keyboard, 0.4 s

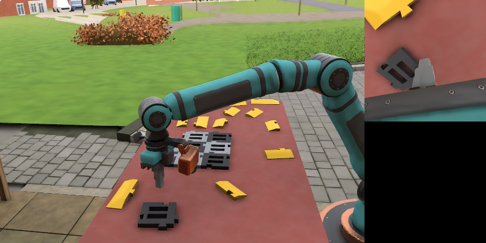R -89 547 887, 0 100 0, 48 0 88, 0. Base. Camera 1407, -1 37 93, 100 4 0

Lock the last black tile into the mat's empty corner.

> a2 f24 s77 q24 z25
